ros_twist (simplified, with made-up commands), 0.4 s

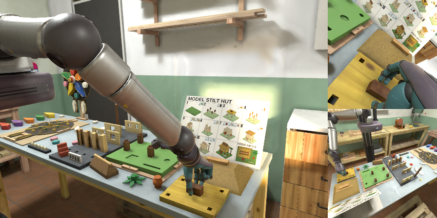R 368 -429 25, 0 0 -100, 100 -1 0, 44, tips 15 17 124, 24 75 125, 6 76 125, -10 40 66, -21 39 59. Base. Camera -244 -718 455, 82 53 -23, 54 -84 -4

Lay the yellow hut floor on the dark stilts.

twist: {linear: {x: 0.002, y: -0.001, z: -0.006}, angular: {x: 0.00, y: 0.00, z: 0.00}}
gripper: {position: 0.042}
thumb: {thumb_x: 0.000, thumb_y: -0.001, thumb_z: -0.001}
index: {index_x: -0.001, index_y: 0.003, index_z: 0.000}
middle: {middle_x: 0.000, middle_y: -0.004, middle_z: 0.001}
ring: {ring_x: 0.000, ring_y: 0.000, ring_z: 0.002}
little: {little_x: -0.001, little_y: 0.000, little_z: 0.003}
cmd_vel: {linear: {x: 0.000, y: 0.000}, angular: {z: 0.000}}
